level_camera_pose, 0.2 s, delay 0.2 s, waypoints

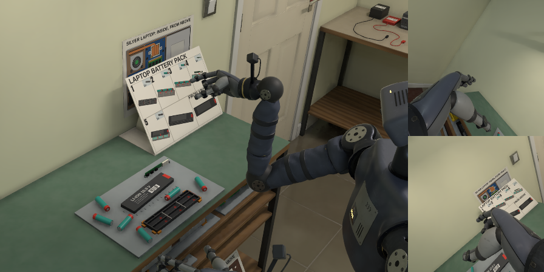R 24 709 1328, -94 32 -15, -16 -1 99, 55, tips 15 -2 125, 15 94 126, 6 44 74, -10 40 66, -21 39 60. L 15 799 754, -58 17 80, 81 23 54, 96, tips 15 12 123, 21 -106 124, 4 -106 125, -13 -107 122, -28 -104 102. Camera 1113, 4 55 83, 100 -7 0
R506677582406532485484499599055t500500500i500500500m500500500r500500500l500500500 L504700438442517580581523554096t500500500i500500500m500500500r500500500l500500500

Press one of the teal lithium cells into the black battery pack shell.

R495696572418548467463499593031t500518500i500483500m500500501 L504700439442517580581523554096
